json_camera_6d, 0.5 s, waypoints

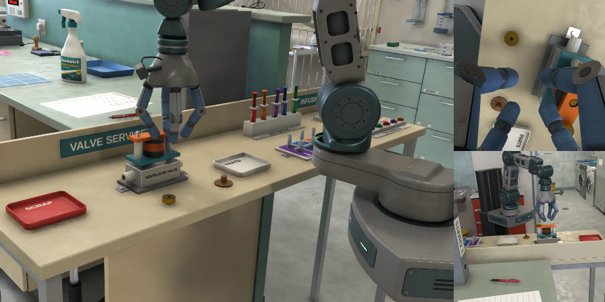R -117 -43 1017, -7 94 33, -27 -33 90, 41, tips 0 -30 158, 30 0 158, 0 30 157, -30 0 157. Base. Camera 439, 6 -94 -33
{"arm": {"position": [-0.117, -0.043, 1.017], "rotation": [-0.961, 0.025, -0.274, -0.267, -0.332, 0.905], "gripper": 0.041, "thumb": [0.000, -0.030, 0.158], "index": [0.030, 0.000, 0.158], "middle": [0.000, 0.030, 0.157], "ring": [-0.030, 0.000, 0.157]}, "base": [0.000, 0.000, 0.000]}

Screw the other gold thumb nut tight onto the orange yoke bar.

{"arm": {"position": [-0.115, 0.021, 0.991], "rotation": [-0.214, 0.309, -0.927, -0.975, -0.128, 0.183], "gripper": 0.041, "thumb": [0.000, -0.031, 0.158], "index": [0.030, 0.000, 0.158], "middle": [0.000, 0.031, 0.157], "ring": [-0.029, 0.000, 0.157]}, "base": [0.000, 0.000, 0.000]}
